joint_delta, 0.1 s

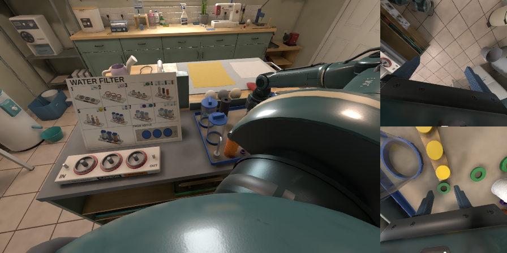R joints 64 104 -94 87 99 -60 -69, 244 -640 918, 1 1 -100, -76 65 0, 50. L joints 141 84 -112 111 -74 115 -150, 330 419 1206, 0 0 -100, 0 100 0, 110. Torso joints 474. Base. Head -45 46. Camera 86 -57 1404, 49 -49 -72, -71 -71 0

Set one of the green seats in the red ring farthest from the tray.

R490483480485508527496500 L500501500500500500500500 E500500
